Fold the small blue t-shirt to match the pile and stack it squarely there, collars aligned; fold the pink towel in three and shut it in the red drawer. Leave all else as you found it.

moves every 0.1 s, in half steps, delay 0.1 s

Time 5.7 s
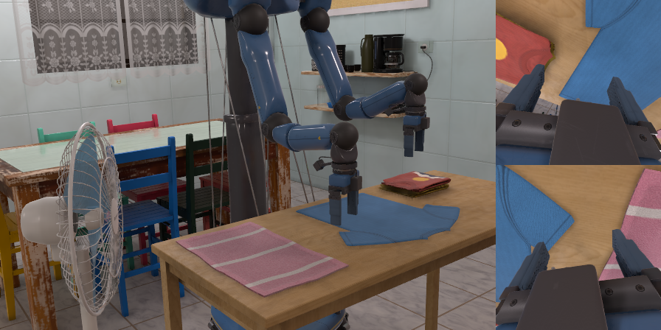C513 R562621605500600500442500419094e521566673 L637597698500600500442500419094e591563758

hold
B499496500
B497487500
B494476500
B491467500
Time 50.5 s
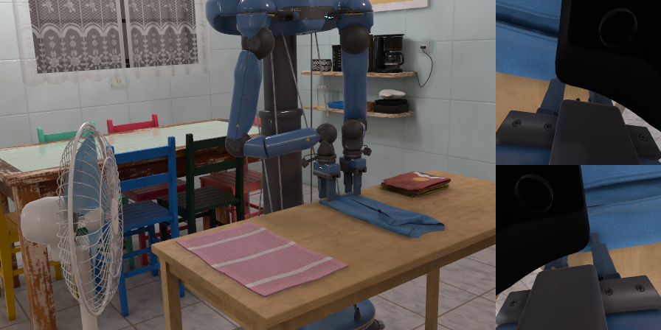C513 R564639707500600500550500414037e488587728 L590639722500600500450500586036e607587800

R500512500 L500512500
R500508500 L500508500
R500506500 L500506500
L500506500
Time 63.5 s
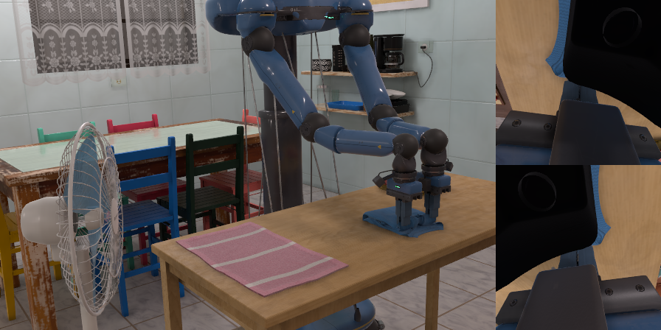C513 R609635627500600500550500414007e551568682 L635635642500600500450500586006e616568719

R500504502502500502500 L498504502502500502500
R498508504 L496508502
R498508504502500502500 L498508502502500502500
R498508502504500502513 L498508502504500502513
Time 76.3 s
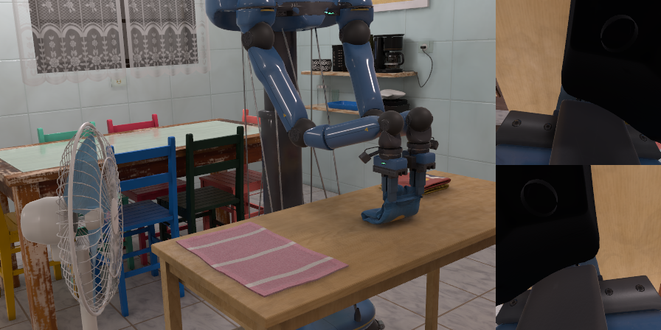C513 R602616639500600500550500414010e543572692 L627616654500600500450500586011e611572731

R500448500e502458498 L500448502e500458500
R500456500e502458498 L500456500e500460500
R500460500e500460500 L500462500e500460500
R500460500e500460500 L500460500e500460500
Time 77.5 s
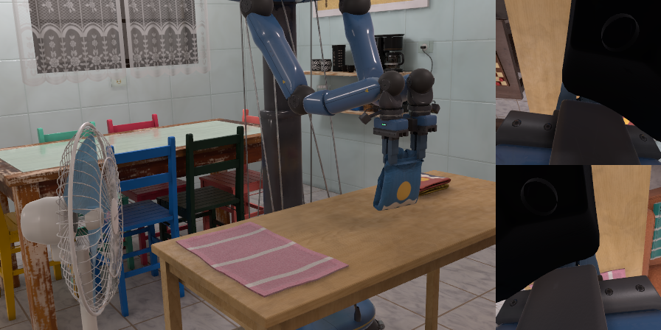C513 R602588639500600500550500414010e543544692 L627588654500600500450500586011e611544731

R500478502e498468502 L500480502e500468504
L500490500
R498498500
hold
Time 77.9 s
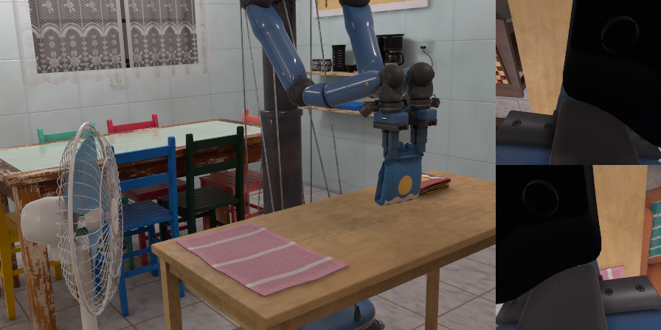C513 R602586640500600500550500414010e543540692 L627586654500600500450500586011e611540731

L500498500
hold
hold
hold
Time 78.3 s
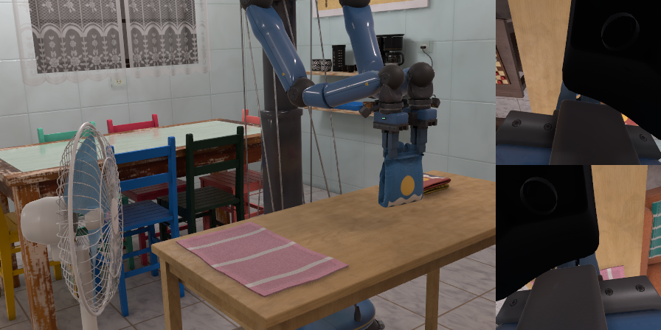C513 R602586639500600500550500414010e543540692 L627586654500600500450500586011e611540731

hold
hold
hold
hold
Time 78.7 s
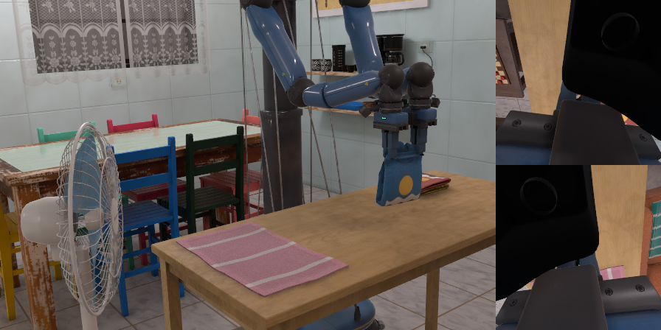C513 R602586639500600500550500414010e543540692 L627586654500600500450500586011e611540731

B500500503
B500500511
B500500523
B500500535
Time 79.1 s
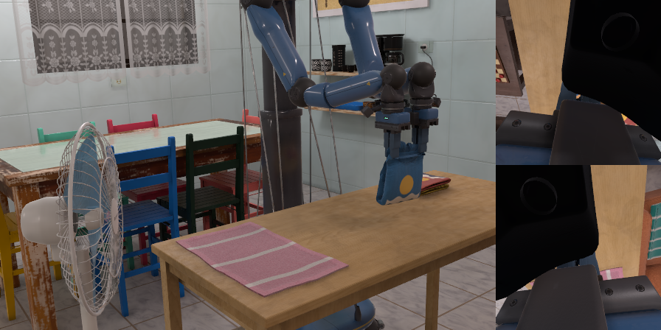C513 R606586641501600500553500415010e545540692 L631586657500600500447500585011e612540734

B500500545
B500500554
B500500563
B500500569
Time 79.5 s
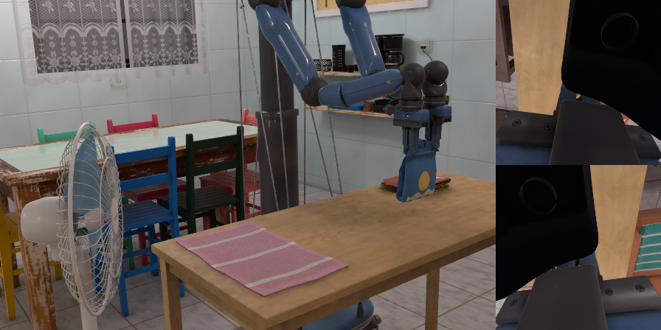C513 R629586655500600500568500427010e557540693 L650586675500600500432500573011e617540745

B500500573
B500500576
B500500576
B500500575
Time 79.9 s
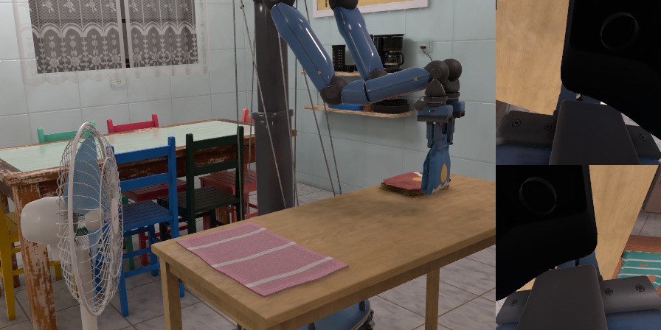C513 R649586674500600500581500442010e574540698 L666586698500600500419500558011e620540762

B500500571
B500500566
B500500559
B500500550
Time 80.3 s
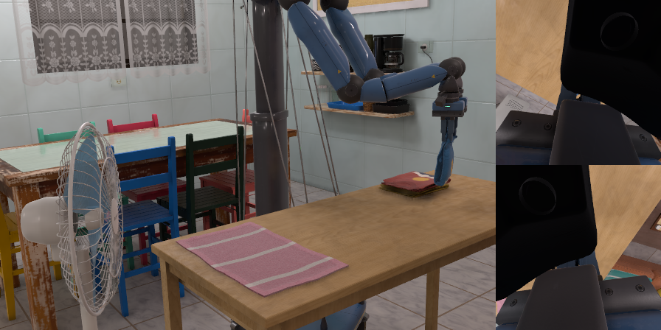C513 R666586697500600500592500460010e587540705 L678586724500600500409500540011e619540777

B500500540
B500500529
B500500517
hold
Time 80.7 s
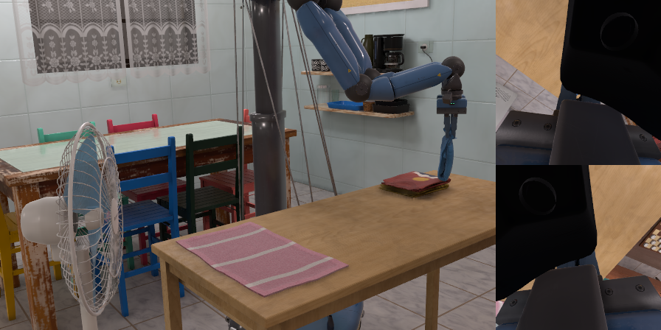C513 R672586709500600500595500469010e593540709 L681586737500600500405500531011e618540784

hold
B500500500
hold
hold
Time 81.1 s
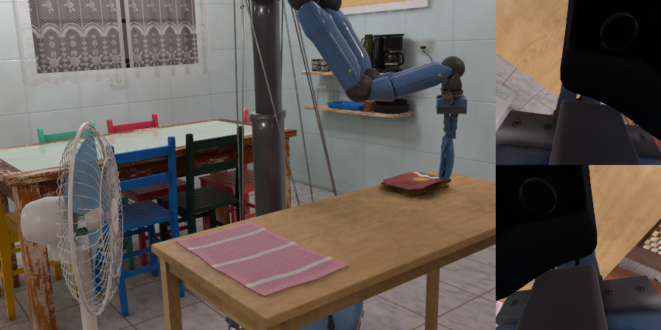C513 R672586709500600500595500469010e593540709 L681586737500600500405500531011e618540784

hold
hold
hold
hold
hold
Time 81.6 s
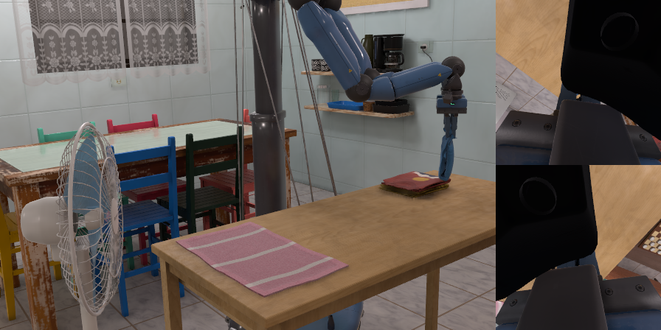C513 R672586709500600500595500469010e593540709 L681586737500600500405500531011e618540784

hold
hold
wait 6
R508500521500488498500 L498500522500488496500
R519500540497476494500 L497500545499476494500
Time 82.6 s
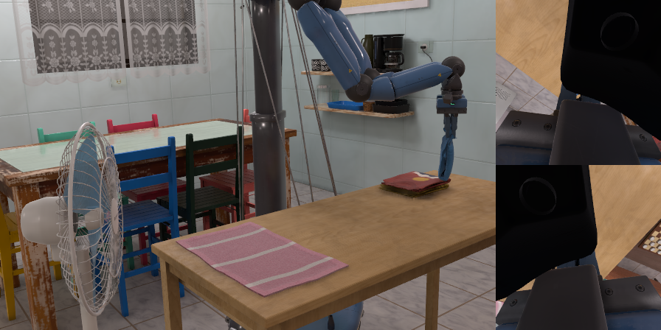C513 R672586709501600500595500470010e593540710 L681586737500600500405500531011e617541785

R521498546497474492500 L494500553499472494500
R519500546499474494500 L496500551499474494500
R519500544499474494500 L495502549499474492500
R521500542499476492500 L495502545499474492500
